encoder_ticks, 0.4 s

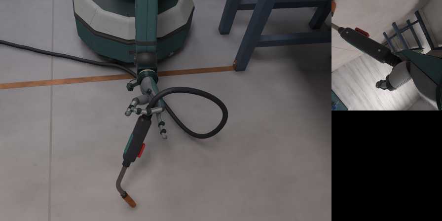R joints 7 57 98 -67 -106, 772 -120 352, 72 -67 19, 69 69 -21, 48, tips 16 14 125, 25 135 106, 5 18 111. Torso joints 21. Base. Camera 1254 -224 1102, -54 20 -81, 22 97 10
2123,2695,3165,1290,837,48,16,14,125,25,135,106,5,18,111,21,0,0,2048

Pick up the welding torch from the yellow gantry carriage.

2110,2696,3156,1313,805,46,15,15,125,25,135,106,5,16,111,21,0,0,2048
